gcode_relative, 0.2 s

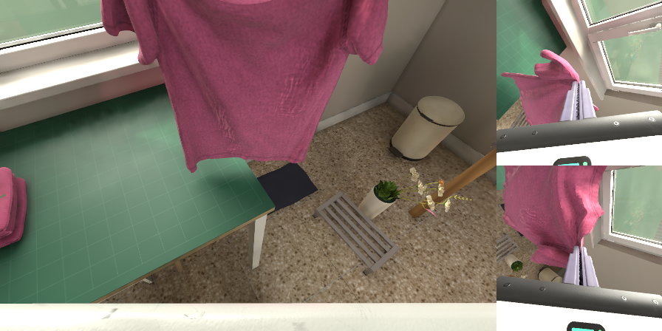R 508 -132 1232, 76 0 -65, 65 0 76, 2. L 508 132 1232, 77 0 -64, 64 0 77, 2. Base. Head 0 55. Camera 142 0 1295, 57 0 -82, 0 -100 0

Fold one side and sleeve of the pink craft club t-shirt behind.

T1 G91 G1 X0.0 Y0.0 Z0.0 A0.0 B0.0 C0.0 S0.0
T2 G91 G1 X0.0 Y0.0 Z0.0 A0.0 B0.0 C0.0 S0.0
